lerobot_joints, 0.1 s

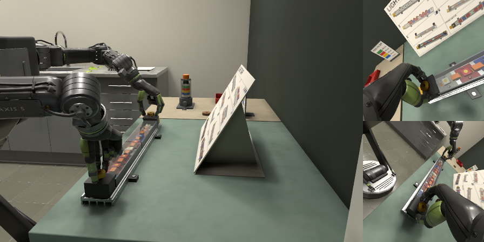R joints 84 58 -86 78 123 -81 -79, 481 -292 73, 0 -1 -100, -11 99 -1, 36, tips 15 21 124, 24 72 126, 6 72 125, -10 41 66, -21 39 60. L joints 87 65 -93 121 51 -70 71, 478 259 72, 1 -1 -100, -99 -11 -1, 36, tips 15 -21 124, 24 -72 126, 6 -72 125, -10 -40 66, -21 -40 59. Torso joints 378. Base. Camera 743 -874 368, -12 95 -28, 99 12 0
{"right_j1.pos": 83.9, "right_j2.pos": 57.7, "right_j3.pos": -85.5, "right_j4.pos": 78.4, "right_j5.pos": 122.8, "right_j6.pos": -80.6, "right_j7.pos": -79.4, "right_grip.pos": 38, "right_thumb_x.pos": 14.8, "right_thumb_y.pos": 20.7, "right_thumb_z.pos": 124.3, "right_index_x.pos": 23.7, "right_index_y.pos": 72.1, "right_index_z.pos": 125.5, "right_middle_x.pos": 6.4, "right_middle_y.pos": 71.9, "right_middle_z.pos": 124.8, "right_ring_x.pos": -9.9, "right_ring_y.pos": 40.5, "right_ring_z.pos": 65.7, "right_little_x.pos": -21.1, "right_little_y.pos": 38.9, "right_little_z.pos": 59.7, "left_j1.pos": 87.2, "left_j2.pos": 64.9, "left_j3.pos": -92.7, "left_j4.pos": 121.4, "left_j5.pos": 51.5, "left_j6.pos": -70.3, "left_j7.pos": 70.7, "left_grip.pos": 38, "left_thumb_x.pos": 15.0, "left_thumb_y.pos": -21.1, "left_thumb_z.pos": 124.2, "left_index_x.pos": 24.2, "left_index_y.pos": -72.4, "left_index_z.pos": 125.8, "left_middle_x.pos": 6.1, "left_middle_y.pos": -72.4, "left_middle_z.pos": 125.0, "left_ring_x.pos": -10.0, "left_ring_y.pos": -40.1, "left_ring_z.pos": 65.8, "left_little_x.pos": -21.2, "left_little_y.pos": -39.6, "left_little_z.pos": 59.4, "t1.pos": 378.5, "forward.pos": 0.0, "left.pos": 0.0, "turn_left.pos": 0.0}

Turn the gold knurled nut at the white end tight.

{"right_j1.pos": 84.8, "right_j2.pos": 47.8, "right_j3.pos": -86.1, "right_j4.pos": 66.6, "right_j5.pos": 122.0, "right_j6.pos": -98.5, "right_j7.pos": -102.8, "right_grip.pos": 38, "right_thumb_x.pos": 14.8, "right_thumb_y.pos": 20.7, "right_thumb_z.pos": 123.6, "right_index_x.pos": 23.7, "right_index_y.pos": 72.2, "right_index_z.pos": 125.5, "right_middle_x.pos": 6.4, "right_middle_y.pos": 71.9, "right_middle_z.pos": 124.8, "right_ring_x.pos": -10.0, "right_ring_y.pos": 40.5, "right_ring_z.pos": 65.3, "right_little_x.pos": -20.9, "right_little_y.pos": 39.2, "right_little_z.pos": 59.3, "left_j1.pos": 87.5, "left_j2.pos": 55.5, "left_j3.pos": -92.8, "left_j4.pos": 119.5, "left_j5.pos": 49.3, "left_j6.pos": -91.7, "left_j7.pos": 99.3, "left_grip.pos": 38, "left_thumb_x.pos": 15.1, "left_thumb_y.pos": -20.4, "left_thumb_z.pos": 124.3, "left_index_x.pos": 24.2, "left_index_y.pos": -72.3, "left_index_z.pos": 125.8, "left_middle_x.pos": 6.1, "left_middle_y.pos": -72.5, "left_middle_z.pos": 125.8, "left_ring_x.pos": -10.1, "left_ring_y.pos": -40.0, "left_ring_z.pos": 65.8, "left_little_x.pos": -20.9, "left_little_y.pos": -39.7, "left_little_z.pos": 59.4, "t1.pos": 378.9, "forward.pos": 0.1, "left.pos": 0.0, "turn_left.pos": 0.0}
